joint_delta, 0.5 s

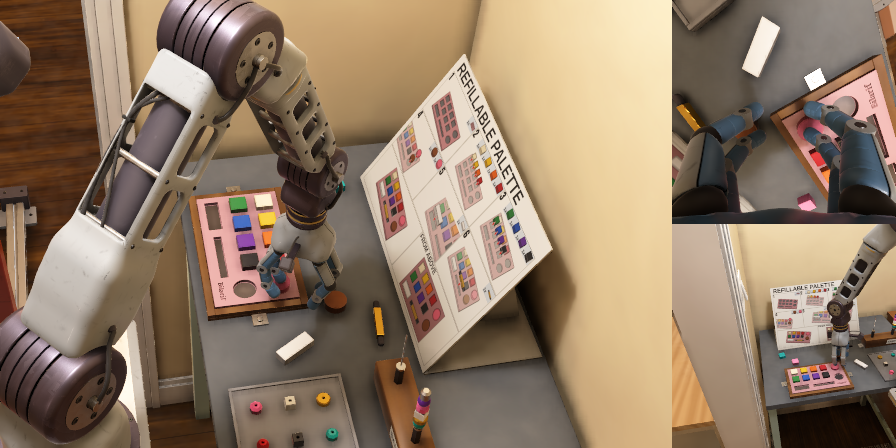R joints -40 38 119 -2 29 -109, 630 288 46, -6 -7 -100, -87 49 2, 44, tips 19 -30 147, 18 30 146, -18 32 150, -18 -30 147. Torso joints 416. Base. Camera 373 -773 1401, 19 65 -74, 98 -21 6

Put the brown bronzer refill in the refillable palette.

R561497491506466410499t500500500i500499500m500499497r500500500 B500500500
